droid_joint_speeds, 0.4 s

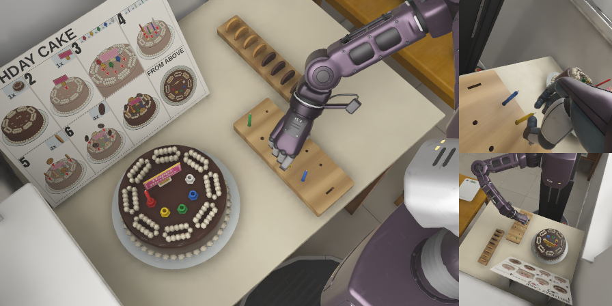R joints 85 62 -122 117 115 -37 -74, 329 -147 68, -1 5 -100, -22 97 5, 7, tips 15 25 90, 15 54 92, 5 36 62, -9 34 56, -18 32 50. Torso joints 651. Base. Camera 140 213 991, 28 -28 -92, -72 -70 -1

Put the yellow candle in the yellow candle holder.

[-0.09, -0.04, 0.00, -0.07, 0.00, 0.06, -0.06, 0.91, 0.000, 0.000, 0.000, 0.000, 0.000, 0.000, 0.000, 0.000, 0.000, 0.000, 0.000, 0.000, 0.000, 0.000, 0.000, 0.001, 0.000, 0.000, 0.000]
